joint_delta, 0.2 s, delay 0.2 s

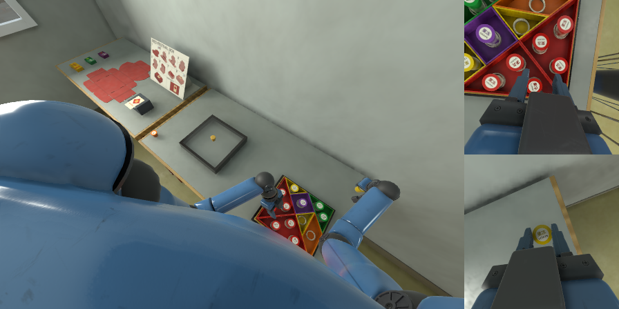R joints 28 17 79 1 -66 -2, 589 -485 76, 45 -22 -86, -44 -90 0, 39. L joints -41 -4 107 28 -90 -63, 294 -110 85, -16 -48 -86, -95 31 0, 50. Torso joints 722. Base. Camera 91 27 850, 45 20 -87, 41 -91 0

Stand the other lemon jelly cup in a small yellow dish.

R447319763458418580498 L724392595528464409500 B500500500
